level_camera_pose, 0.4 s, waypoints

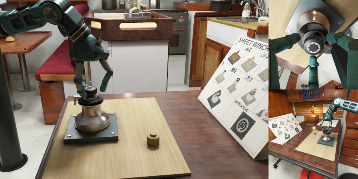R -137 265 699, 0 100 -1, -98 0 -21, 58, tips 0 -38 153, 32 19 153, -32 19 152. Base. Camera 417, 0 36 93, 100 1 0
R466566425500600499402500479058t500500500i500500500m500500500 B500500500

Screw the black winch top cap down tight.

R462566421500600499405500468059m500500501
